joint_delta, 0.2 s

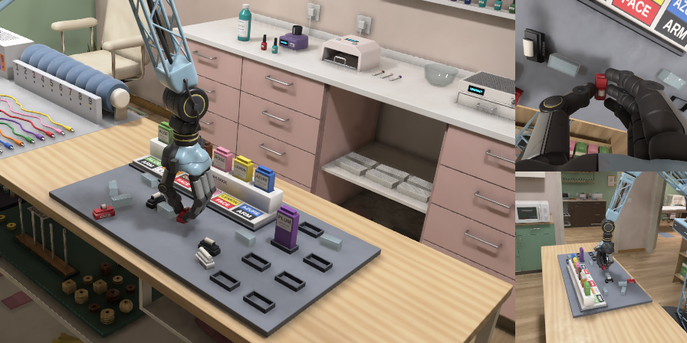R joints -16 50 -5 110 5 19 56, 658 123 916, 2 -3 -100, 68 -74 3, 14, tips 0 -19 176, 30 14 178, 0 18 178, -30 17 177. Torso joints 679. Camera 172 -1129 1692, 43 79 -44, 89 -44 8

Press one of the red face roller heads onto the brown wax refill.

R504473511500468525497486t500504499i500499500m500495499r500499500
